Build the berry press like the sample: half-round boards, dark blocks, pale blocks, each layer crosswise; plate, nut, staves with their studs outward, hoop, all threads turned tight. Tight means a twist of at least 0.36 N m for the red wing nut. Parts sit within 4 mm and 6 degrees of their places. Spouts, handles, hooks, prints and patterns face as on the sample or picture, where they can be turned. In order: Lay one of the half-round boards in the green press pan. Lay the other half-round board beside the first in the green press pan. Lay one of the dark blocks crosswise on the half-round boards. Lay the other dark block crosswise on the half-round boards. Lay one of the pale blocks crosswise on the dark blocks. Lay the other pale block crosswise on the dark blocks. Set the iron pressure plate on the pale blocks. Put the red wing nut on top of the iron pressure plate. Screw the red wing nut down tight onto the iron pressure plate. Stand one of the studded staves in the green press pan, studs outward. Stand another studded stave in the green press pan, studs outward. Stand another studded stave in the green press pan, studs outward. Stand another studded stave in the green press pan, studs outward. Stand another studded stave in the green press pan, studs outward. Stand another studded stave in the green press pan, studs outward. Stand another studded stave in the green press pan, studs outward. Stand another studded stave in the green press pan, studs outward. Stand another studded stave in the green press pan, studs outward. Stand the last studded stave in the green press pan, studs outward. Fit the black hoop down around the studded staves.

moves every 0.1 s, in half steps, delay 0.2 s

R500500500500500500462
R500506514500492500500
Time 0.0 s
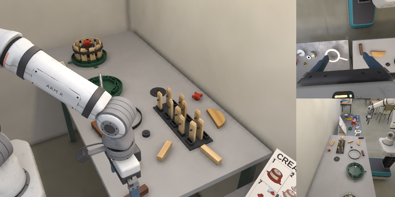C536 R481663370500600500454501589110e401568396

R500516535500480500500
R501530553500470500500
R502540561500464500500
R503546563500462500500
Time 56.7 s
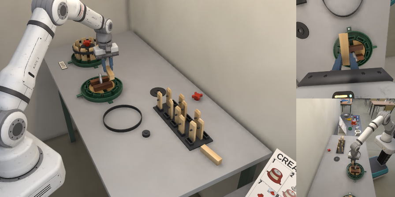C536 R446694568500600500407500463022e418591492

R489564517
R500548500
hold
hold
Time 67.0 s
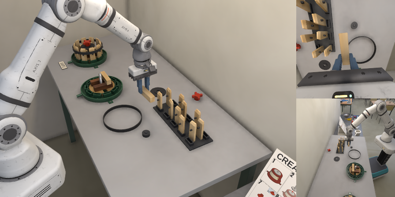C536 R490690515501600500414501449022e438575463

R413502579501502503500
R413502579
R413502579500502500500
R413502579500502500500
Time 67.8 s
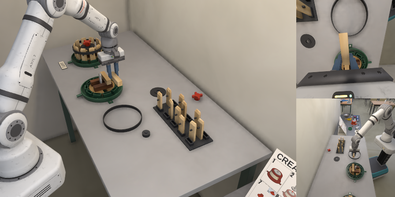C536 R454690548501600499412500453022e421579480

R416508579
R422520573500502500500
R432536561500502500500
R460558536
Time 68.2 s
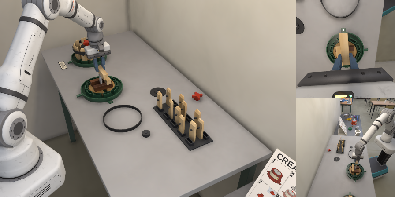C536 R437691564501600499411500454022e413585489

R484568514
R500550500
hold
hold
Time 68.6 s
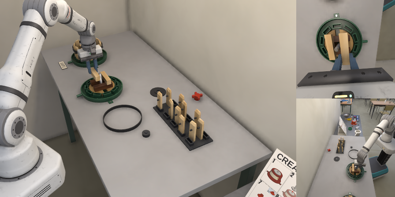C536 R427702572501600499411500455022e409594497

hold
hold
hold
R499514502500502500500
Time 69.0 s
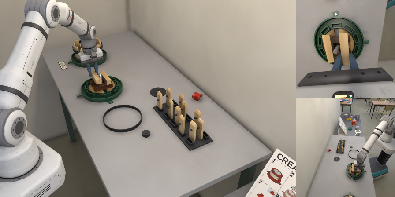C536 R428704572500600499411500455022e409595498

R499526502
R499528502
R500518500
R498508499
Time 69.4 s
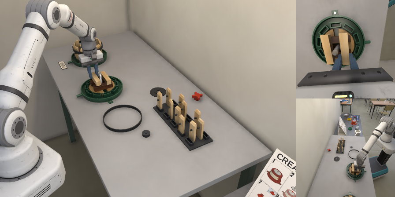C536 R428708573500600499410500455022e409597499

R498504499
hold
R500500500
hold
hold
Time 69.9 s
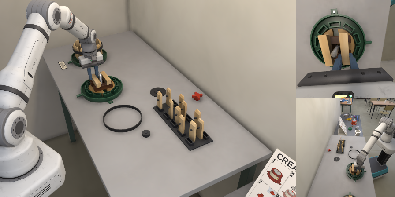C536 R427709573500600499410500455022e409598499

R500500500500500500510
R500500500500500500508
hold
hold
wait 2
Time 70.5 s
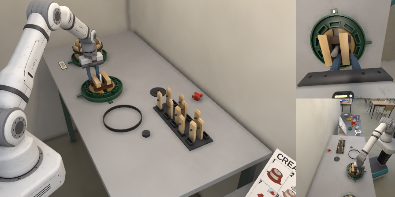C536 R427710573500600499410500455030e409598499

R500468500
R504436498
R523420486
R547432471500500500540
R574454455500500500540
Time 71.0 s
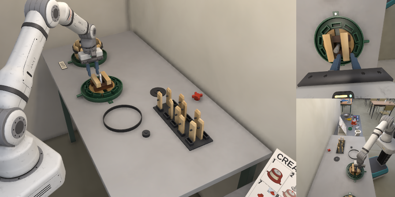C536 R428701572501600500411500455030e409595498

R591472444500500500540
R598484440500500500540
R597488442500502500540
R587490447500502500538
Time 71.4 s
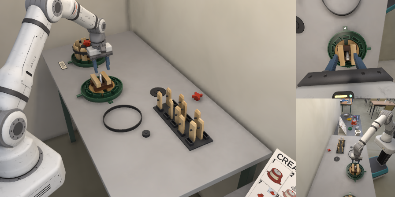C536 R441693565501600500410500455051e415587490

R572492456
R543496473
hold
hold
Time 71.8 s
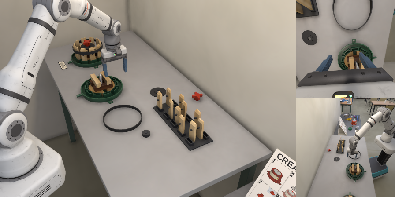C536 R460691553500600500410500456091e423584484

hold
hold
B505500500
B513500500
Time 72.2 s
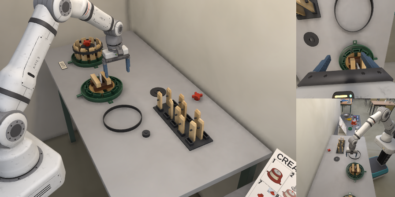C536 R461691553500600500410500456098e424583483

B523500500
B532500500
B539500500
B542500500
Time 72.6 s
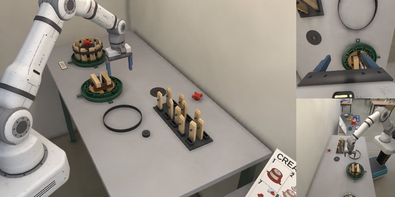C536 R465691558501600500410500456098e427583487

B543500500
B541500500
B537500500
B530500500
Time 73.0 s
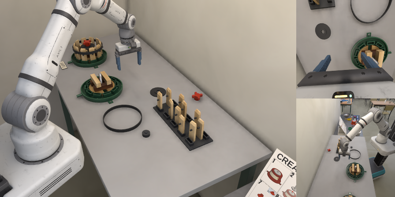C536 R475691571500600500410500456098e438584500

B521500500
B511500500
hold
hold
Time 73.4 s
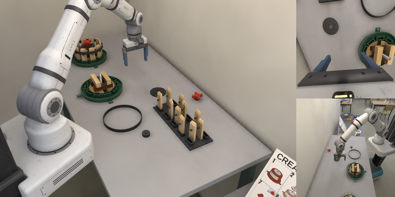C536 R482691579500600500410500456098e446584509

hold
hold
R515516491
R530534479
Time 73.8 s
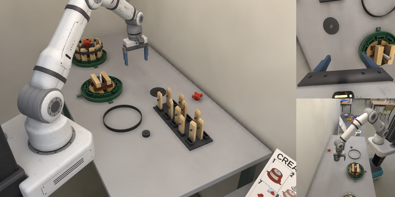C536 R482691580500600500410500456098e446584510

R549552468500498500500
R557560463
R561566461500498500500
R561566461500498500500
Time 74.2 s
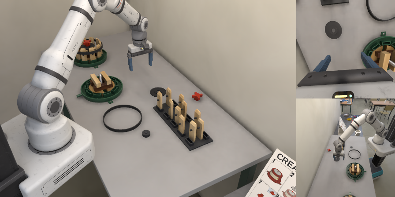C536 R489699575500600500411500455098e450586510

R561566461
R559564460500498500500
R552556464500498500500
R541544474501498498500
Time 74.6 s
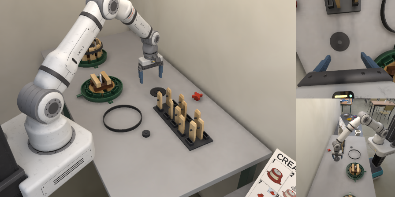C536 R502712567500600500411500454098e459593510

R523524486
hold
hold
hold
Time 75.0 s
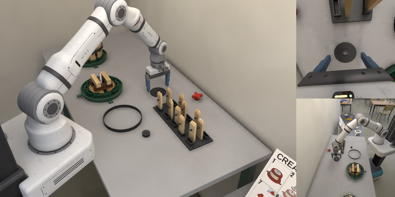C536 R509720563500600500412500453098e466599510

hold
hold
R502500501
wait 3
R498514499
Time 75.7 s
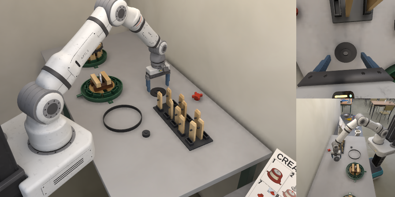C536 R509720563501600500412501453098e466599510

R498528499
R500534500
R502526501
R501516498
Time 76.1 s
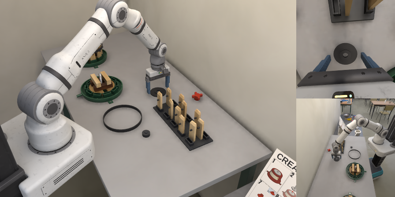C536 R509723563501600500412501453098e467601511

hold
hold
R498500499500500500477
hold
hold
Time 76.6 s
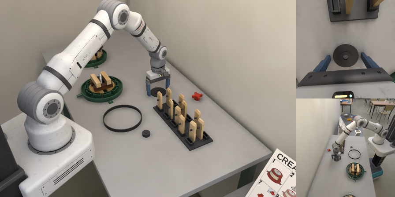C536 R509726563501600500412501453097e467603512

hold
hold
hold
hold
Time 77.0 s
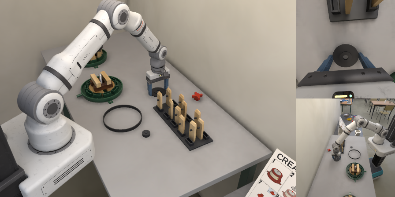C536 R509726563501600500412501453082e467603512

hold
R497478501500500500490
R486454503
R453438506
R418440509
R398446510
R394448510
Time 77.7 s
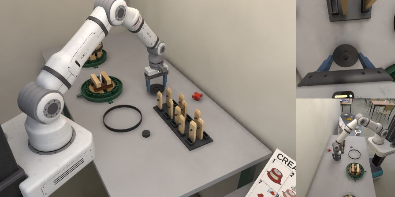C536 R507721563500600500411501453082e464597510

R395452508499502502500
R395452511
R394452513
R393452511
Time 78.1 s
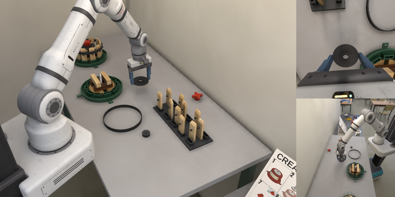C536 R484709565501600500411501454082e451585509

R394452510
R394454510500502500500
R393458511
R394464510
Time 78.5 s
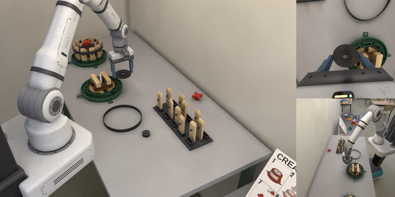C536 R463700567501600500411501454082e437576507

R406480508
R426498507
R459506504
R484504502
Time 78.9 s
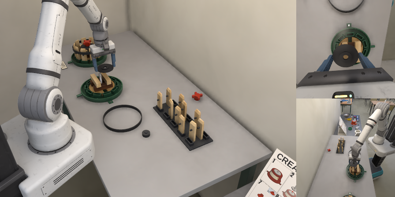C536 R442693569501600500411501455082e426571504

hold
R500498500
R500500500
R500514500
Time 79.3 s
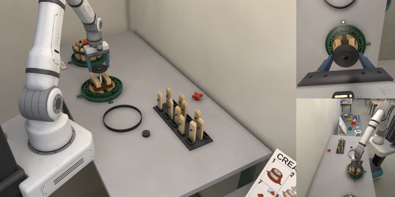C536 R436694570501600500411500455082e423571505

R501530498
R501536498
R500532500502502501500
R500528500
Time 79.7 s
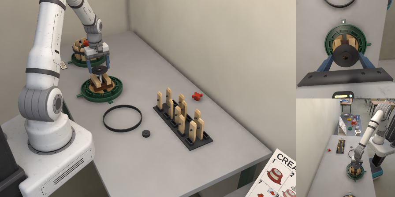C536 R436697570500600500411500455082e423573507

R501526498
R501520498
R498516499500500500510
R498510499500500500508
